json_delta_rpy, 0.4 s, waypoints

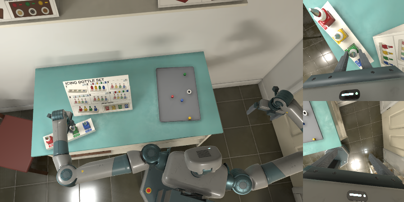R 481 -319 321, 0 0 -100, 0 -100 0, 128. L 143 795 105, 0 0 -100, 99 15 0, 41. Base. Camera -121 212 1659, 36 8 -93, 27 -96 2

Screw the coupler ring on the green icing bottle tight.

{"right": {"position": {"x": -0.2, "y": -0.1, "z": -0.5}, "rotation": {"roll": 0.1, "pitch": -0.1, "yaw": 0.0}}, "left": {"position": {"x": 0.2, "y": 0.0, "z": -0.9}, "rotation": {"roll": 0.2, "pitch": -0.3, "yaw": 59.5}}, "base": {"forward": -0.2, "left": 0.1, "turn_left": 0.0}}
